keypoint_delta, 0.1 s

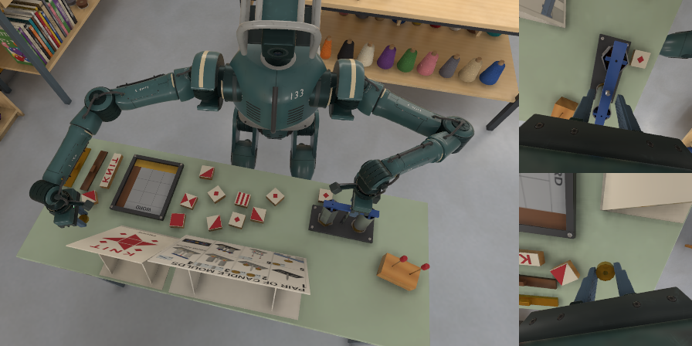R -603 1034 375, 0 100 -1, 15 -1 -99, 30. L 279 934 375, 0 100 -1, 22 1 98, 38. Base. Camera 1890, -1 88 47, 100 1 0

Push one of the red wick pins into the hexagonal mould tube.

R542472500505500471497500530 L510476466500501499500501499 B500500500
